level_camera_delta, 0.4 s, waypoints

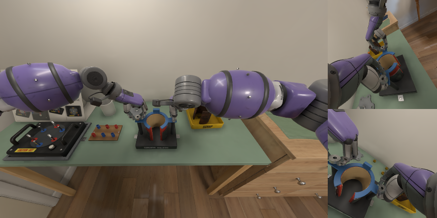R 43 350 339, -1 100 0, -1 0 100, 18, tips 15 30 124, 23 62 125, 6 63 126, -10 42 56. L -118 351 339, 0 100 0, -95 0 -33, 17, tips 15 -32 123, 24 -64 125, 5 -62 124, -10 -42 56. Base. Head 0 42. Camera 1305, 0 67 74, 100 0 0

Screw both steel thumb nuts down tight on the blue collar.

R500500500500586500499t500498500i500501501m500501500r500500500 L501499499500587500498t500501500i500499500m500499500r500500500 B500500500
